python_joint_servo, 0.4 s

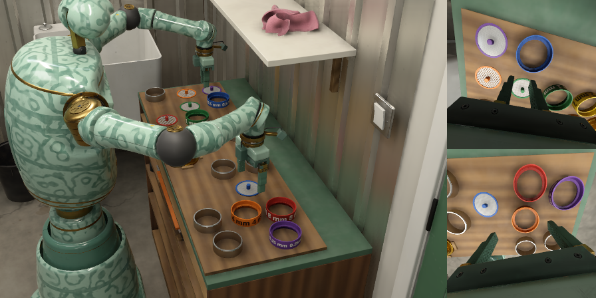R joints 117 58 -111 98 128 -99 58, 511 -338 143, -1 -1 -100, 19 -98 1, 104. L joints 109 53 -109 80 126 -95 55, 561 377 103, -2 0 -100, 1 -100 0, 31. Torso joints 266. Base. Camera 77 -1545 1076, 23 80 -55, 96 -28 0
right.servo_j([2.051, 1.008, -1.944, 1.718, 2.239, -1.734, 1.009])
right.gripper.move(0.104)
left.servo_j([1.894, 0.921, -1.894, 1.395, 2.199, -1.664, 0.964])
left.gripper.move(0.031)
torso.move(0.266)
base.move(0.000, 0.000, 0.000)

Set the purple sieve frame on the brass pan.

right.servo_j([1.897, 1.009, -1.882, 1.380, 2.185, -1.682, 0.618])
left.servo_j([1.774, 0.821, -1.818, 0.929, 2.224, -1.677, 0.618])
base.move(0.000, 0.000, 0.001)
